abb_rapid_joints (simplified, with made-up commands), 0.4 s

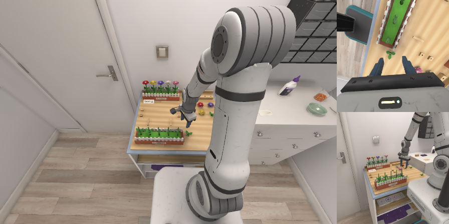R joints -9 20 133 1 27 -110, 430 64 167, 0 1 -100, 88 47 1, 52. Torso joints 587. Base. Head 2 51. Camera 0 152 793, 63 2 -78, 3 -100 0
MoveAbsJ [-9.5,19.6,133.0,1.2,27.2,-109.6], v10, fine, tool0;
g_MoveTo 52.1;
Set_torso [587.2];
Set_base [0.0,0.0,0.0];
Set_head [1.8,51.0];

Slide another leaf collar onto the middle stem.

MoveAbsJ [-4.7,32.1,132.9,-0.3,15.0,-122.7], v300, fine, tool0;
Set_base [-0.1,0.0,0.0];
Set_head [1.6,50.9];
